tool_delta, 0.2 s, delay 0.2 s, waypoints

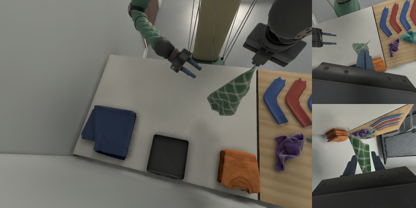R 119 652 412, 77 30 -56, 59 0 81, 43. L 262 412 284, 18 96 20, 74 0 -67, 2. Base. Camera 881, -12 93 36, 99 13 0

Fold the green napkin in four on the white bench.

R502506494520499506500 L482493494514503455498 B500500500
